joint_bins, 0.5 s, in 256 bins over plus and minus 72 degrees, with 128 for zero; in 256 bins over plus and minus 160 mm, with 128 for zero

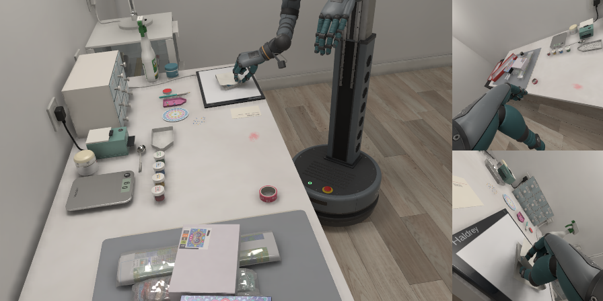R joints -18 17 -22 111 -51 -81 66, 328 -289 775, 5 -46 -89, 75 -57 34, 5, tips 15 32 124, 16 60 125, 6 44 74, -10 40 66, -21 39 59. L joints 86 51 -76 115 60 -85 63, 478 150 1049, 0 0 -100, -100 0 0, 96, tips 15 12 123, 21 -106 124, 4 -106 125, -13 -107 122, -28 -104 102. Torso joints 761. Camera 1471 609 1459, -61 -54 -58, -61 78 -9

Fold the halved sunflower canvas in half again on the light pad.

125 127 119 118 105 128 149 0 128 135 128 129 120 128 128 128 128 128 128 128 128 128 128 128 128 128 128 128 128 128 255 128 128 128 128 128 128 128 128 128 128 128 128 128 128 128 128
